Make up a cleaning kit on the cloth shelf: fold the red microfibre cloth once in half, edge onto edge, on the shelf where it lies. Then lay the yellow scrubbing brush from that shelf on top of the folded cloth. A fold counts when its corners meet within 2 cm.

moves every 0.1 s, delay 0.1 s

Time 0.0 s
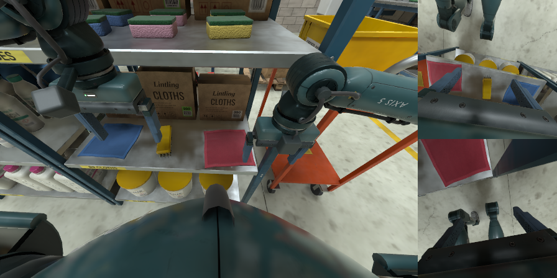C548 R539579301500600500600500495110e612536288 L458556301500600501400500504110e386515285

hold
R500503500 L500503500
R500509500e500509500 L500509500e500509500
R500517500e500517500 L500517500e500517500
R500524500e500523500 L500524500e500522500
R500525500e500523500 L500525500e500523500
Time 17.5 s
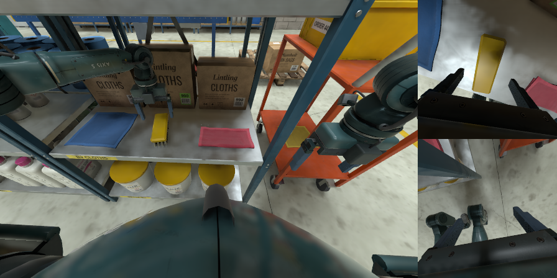C548 R568577294500600500600500495110e631537257 L448590360500600495599501514100e403529304

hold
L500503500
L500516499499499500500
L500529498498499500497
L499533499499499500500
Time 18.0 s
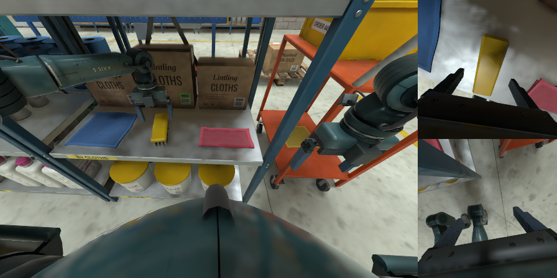C548 R568577294500600500600500495110e631537257 L447595360499600494599502515100e403530304

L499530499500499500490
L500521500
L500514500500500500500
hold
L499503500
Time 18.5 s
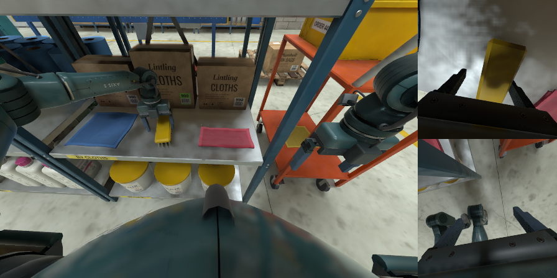C548 R568577294500600500600500495110e631537257 L447607360500600493599501516090e404536305

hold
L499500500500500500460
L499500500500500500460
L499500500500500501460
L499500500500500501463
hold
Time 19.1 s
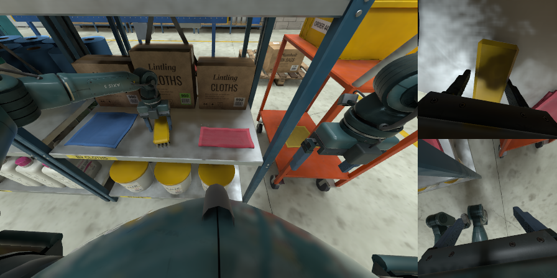C548 R568577294500600500600500495110e631537257 L447607360500600493599501516068e404536305

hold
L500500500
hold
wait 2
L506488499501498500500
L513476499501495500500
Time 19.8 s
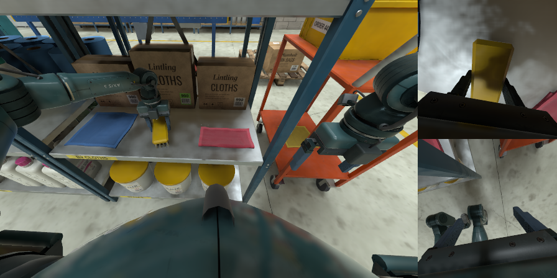C548 R568577294500600500600500495110e631537257 L447607360500600493599502516061e404536305

L523475498501490500500
L532482497500485500500
L537488496500483500500
L538492496500482500500
L538495496500482499500e522493509
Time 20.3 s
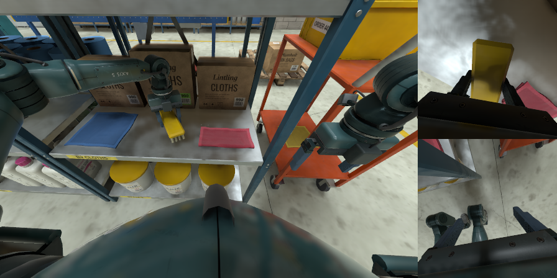C548 R568577294500600500600500495110e631537257 L462597358501600495592501539061e409532307

L538496496500482499500
L538497496500481500500
L538498496500481500500
L538499495500482500500
L539500495500482500500
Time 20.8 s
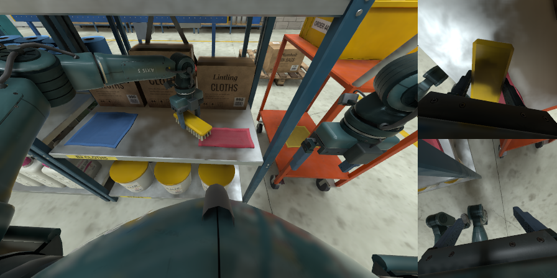C548 R568577294500600500600500495110e631537257 L483595356503600496573501569061e422529312

L539502494500481500500
L538503494500482499500
L538504494500482499500
L538504494500482500500
L535506494500483500500
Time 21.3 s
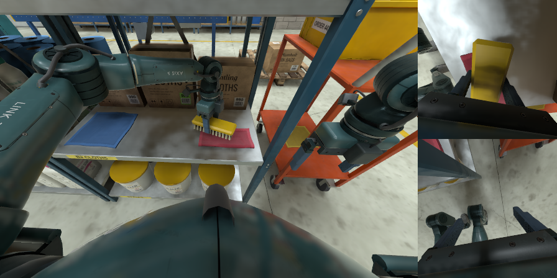C548 R568577294500600500600500495110e631537257 L504596353505600497545501589061e438530315

L530508495500486500500
L521509497500490500500
L513510498501494500500
L508512498501496499500
L505512499500498499500
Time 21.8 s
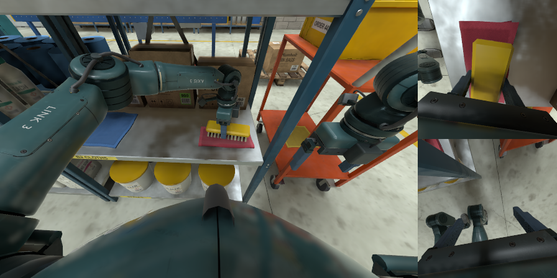C548 R568577294500600500600500495110e631537257 L517601351505600498526500597061e450533315

L502508500500499500500
hold
L500500500
hold
L500501500500500500520
hold
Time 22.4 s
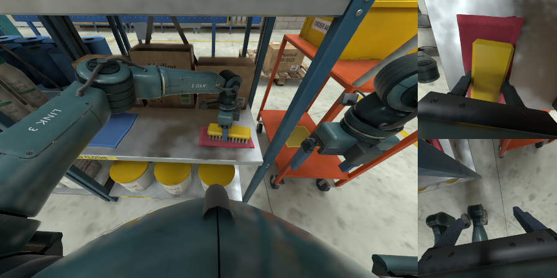C548 R568577294500600500600500495110e631537257 L518604351506600498524500597061e451535315

L500500500
hold
L500498500
L500487500
L500475500499500500500
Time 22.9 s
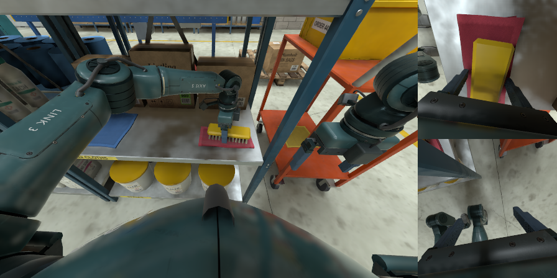C548 R568577294500600500600500495110e631537257 L518604351506600498524500597081e451534315

L501470497
L502471492499502498500
L504477477498505494500
L507484462496507490500
L508489454495508488500
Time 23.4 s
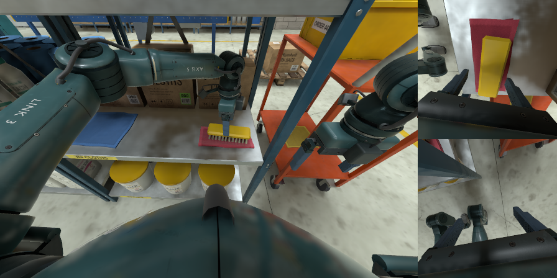C548 R568577294500600500600500495110e631537257 L519590346510599496528501596081e447527315

L508491452495509487500
L509493452494509487500
L508494455494509488500
L505496472
L502499490498502498500
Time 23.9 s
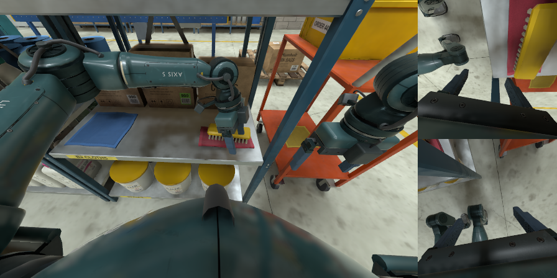C548 R568577294500600500600500495110e631537257 L523586321530594485543501590081e433529314

hold
hold
hold
hold
hold
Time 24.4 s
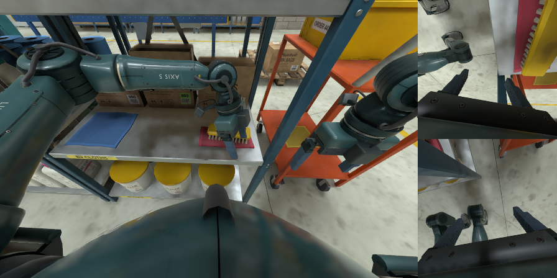C548 R568577294500600500600500495110e631537257 L524585319532593482545502589081e433529314

hold
hold
hold
hold
hold
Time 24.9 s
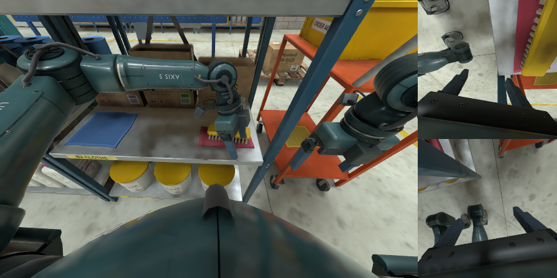C548 R568577294500600500600500495110e631537257 L524585319532593482545502589081e433530314

done
